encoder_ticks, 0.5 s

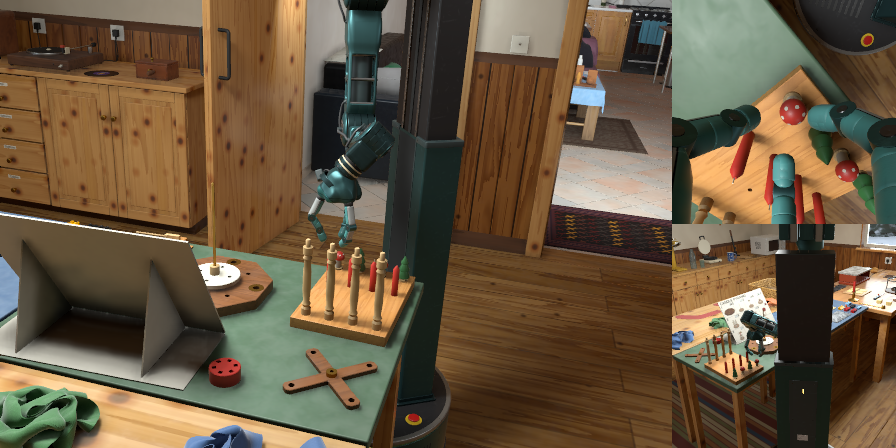R joints -79 0 108 -43 -105 -98, 211 271 885, 3 1 -100, -96 27 -2, 42, tips 0 -29 152, 25 15 152, -25 15 153. Torso joints 775. Base. Camera 657 1611 1502, -29 -88 -38, -95 29 5
1151,2043,3278,1557,850,933,42,0,-29,152,25,15,152,-25,15,153,775,0,0,2048

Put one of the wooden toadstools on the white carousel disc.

1144,2042,3248,1579,866,949,42,0,-29,152,25,15,152,-26,14,152,775,0,0,2048
